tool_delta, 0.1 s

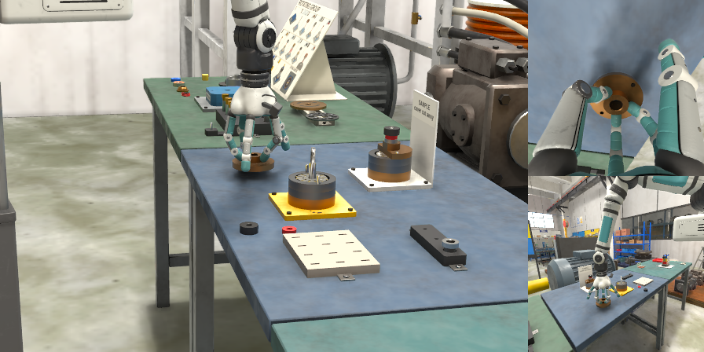R -13 496 1808, 0 100 0, -89 0 46, 33, tips 0 -23 146, 92 -30 144, 15 20 146, -15 21 146, -93 -30 143. Base. Camera 542, 1 29 96, 100 -2 0

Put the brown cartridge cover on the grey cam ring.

R500500495500500500485t500524486i500500499m485482487r514481487l504501502
